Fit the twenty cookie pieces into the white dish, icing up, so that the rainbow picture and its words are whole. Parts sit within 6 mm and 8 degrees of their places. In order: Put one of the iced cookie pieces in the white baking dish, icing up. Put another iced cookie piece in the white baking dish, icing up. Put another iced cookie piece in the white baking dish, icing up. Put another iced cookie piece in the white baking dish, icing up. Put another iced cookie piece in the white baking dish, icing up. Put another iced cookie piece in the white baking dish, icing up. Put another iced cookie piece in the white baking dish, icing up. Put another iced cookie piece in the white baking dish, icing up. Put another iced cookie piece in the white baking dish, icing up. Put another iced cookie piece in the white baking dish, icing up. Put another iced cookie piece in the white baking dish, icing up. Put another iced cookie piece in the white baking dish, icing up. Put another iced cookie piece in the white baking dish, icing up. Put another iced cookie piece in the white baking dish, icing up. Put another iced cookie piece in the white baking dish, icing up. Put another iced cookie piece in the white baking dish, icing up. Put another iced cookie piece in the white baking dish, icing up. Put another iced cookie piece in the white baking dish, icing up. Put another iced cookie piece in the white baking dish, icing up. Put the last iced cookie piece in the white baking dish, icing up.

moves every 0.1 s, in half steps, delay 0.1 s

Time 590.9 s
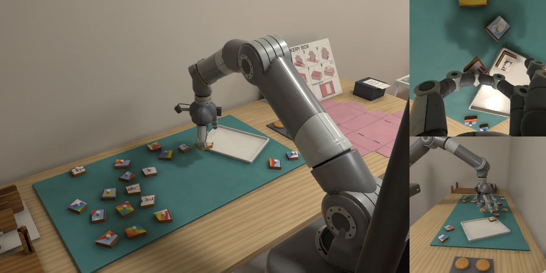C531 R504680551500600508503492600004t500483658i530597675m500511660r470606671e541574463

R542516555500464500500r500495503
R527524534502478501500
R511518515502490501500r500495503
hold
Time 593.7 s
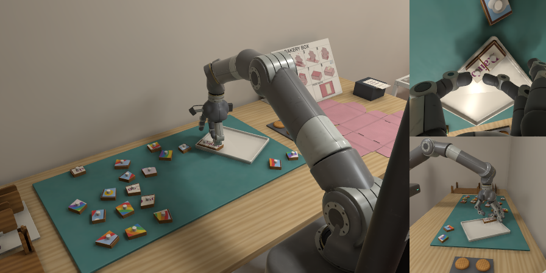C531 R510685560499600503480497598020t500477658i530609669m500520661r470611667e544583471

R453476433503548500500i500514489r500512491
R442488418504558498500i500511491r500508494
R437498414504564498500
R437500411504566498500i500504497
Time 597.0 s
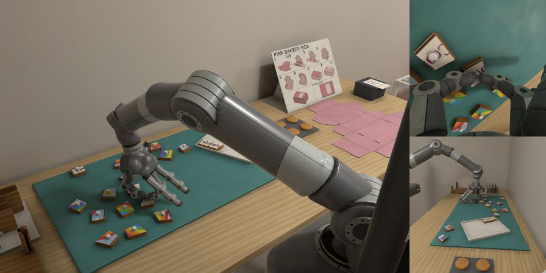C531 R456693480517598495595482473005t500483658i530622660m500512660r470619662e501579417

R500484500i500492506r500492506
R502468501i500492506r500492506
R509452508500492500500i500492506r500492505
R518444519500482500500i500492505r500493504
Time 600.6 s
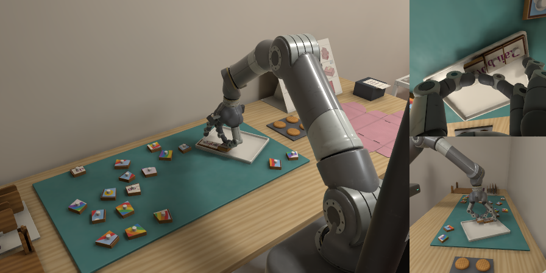C531 R522689556494599509445489583004t500483658i530595676m500511661r470594676e556573469

R496516502
R499510502
R500504500
hold
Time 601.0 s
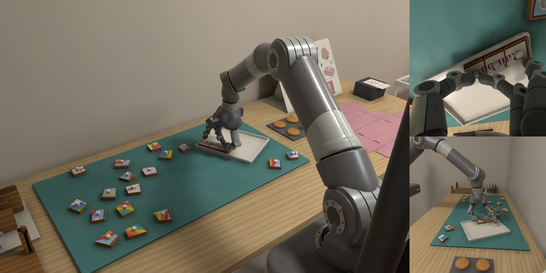C531 R521691557494599509445489583004t500483658i530595676m500511661r470594676e555574470

hold
hold
Rt500504498m500494497
R501498498503500500500t500501499m500498499
R501498498504500501500t500499500m500501500
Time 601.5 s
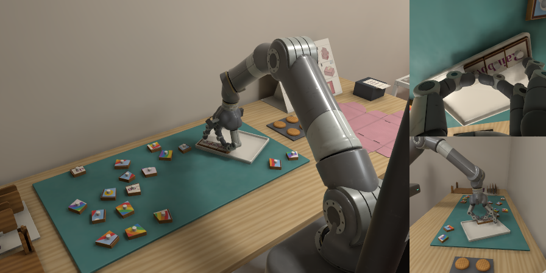C531 R522691557494599509445489583005t500483658i530595676m500511661r470594676e555574469

R500496500t500498500m500502500
R500490500t500496500m500504500
R498480499496502499500t500492500i500511494m500510500r500511494
R491470492496508499500t500495500i500517491r500520489
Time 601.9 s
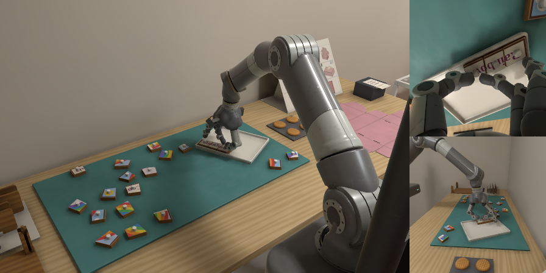C531 R521689556493599509445489583012t500480658i530596676m500515661r470596675e556572468

R479466485498518499500i500523486m500506499r500520489
R458470469500536500500i500516489r500515490
R439478455500552500500i500511491r500512491
R428490446498562499500i500508493r500509493
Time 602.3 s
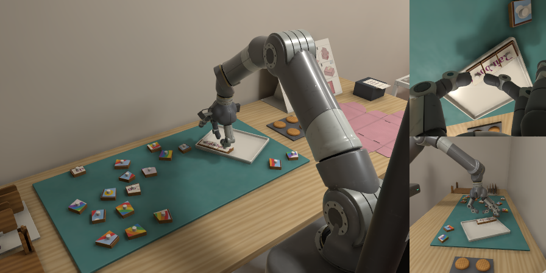C531 R513682550496599510469489594021t500477658i530619662m500521660r470618662e549568462

R422496443498568499500r500506495
R421500442500570500500
R421500442500570500500r500501499
R422500440498570499500r500503498
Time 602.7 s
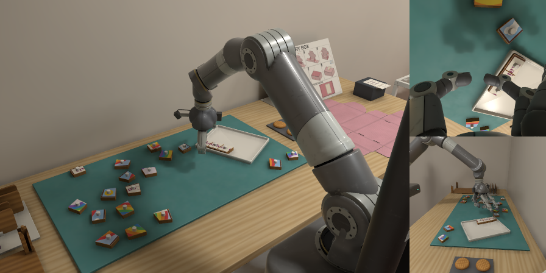C531 R496682537502599511521489597021t500477658i530624657m500521660r470622659e534567452

R421500442498570499500
R421500442501570498500r500502498
R421500442501568498500r500501499
R422500440500568500500
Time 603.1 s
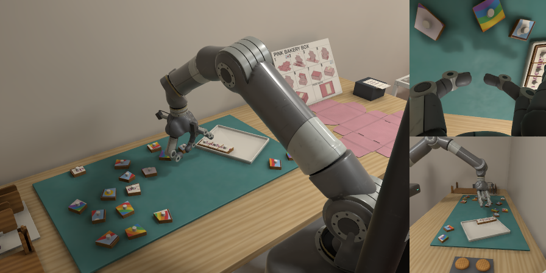C531 R479682523508599508568489572021t500477658i530624657m500521660r470625657e520571442

R422502443500570500500
R421502442500570500500
R421500442499570502500
R422500443499570502500
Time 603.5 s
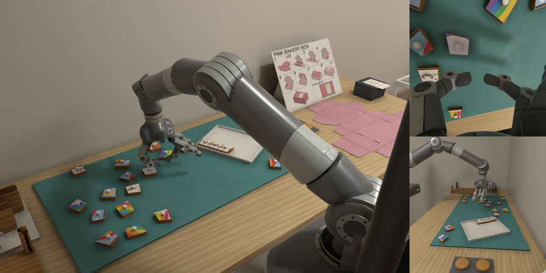C531 R461682510510599503596489526021t500477658i530624657m500521660r470625657e509577434

R425502443498568499500
R428506446498564499500
R436514452500556500500
R455530466500540500500
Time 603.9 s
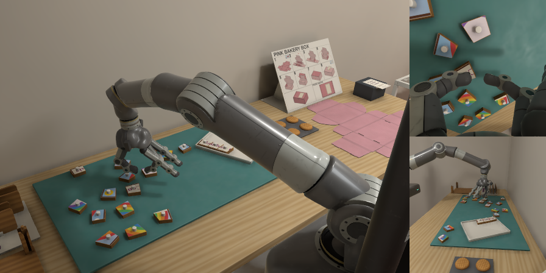C531 R446683498511599498597488477021t500477658i530624657m500521660r470625657e501587429

R474542481499524502500
R490530494500512503500
R498510499
hold
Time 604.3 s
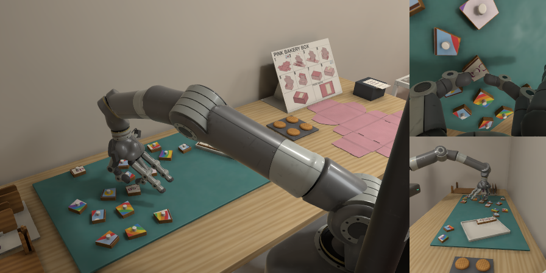C531 R442689495510599496593489466021t500477658i530624657m500521660r470625657e499591428

hold
R501510498t500504500m500496500
R503520497t500505500m500495500
R501520498m500495500
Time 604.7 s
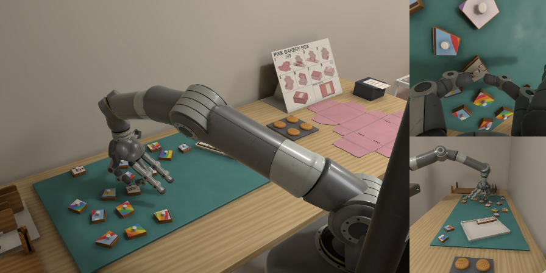C531 R443692495510599496593489466016t500479658i530624657m500518660r470625657e498591428

R500512500t500504500m500495500
Rt500503500m500495500
Rt500503500m500495500
R500500500t500504500m500495500
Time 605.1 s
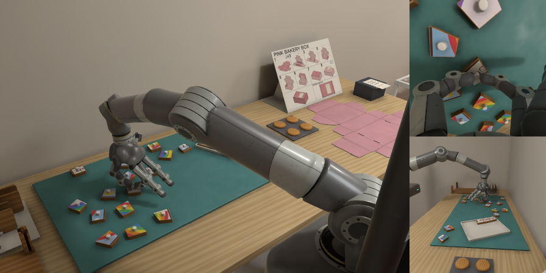C531 R442693495510599496593489466007t500483658i530624657m500513660r470625657e498592428

Rt500504500m500495500
Rt500500499m500499499
R502500501t500501498i500498502m500496497r500497503
R500486500t500502497i500493506m500495496r500493506
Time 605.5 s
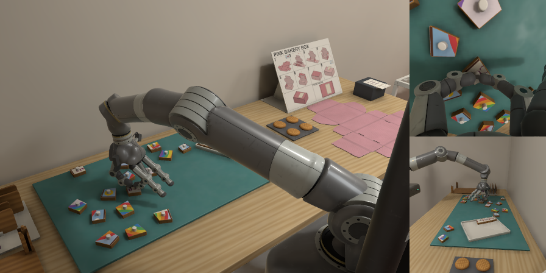C531 R442693495510599496593489466005t500483658i530624657m500512660r470625657e498592428

R502466501500498500500t500504498m500494497r500493506
R512450508500492500500i500492506m500493497r500492506
R528444516500482500500t500505498i500492506r500492506
R552452532500464500500i500492506m500492496r500492506
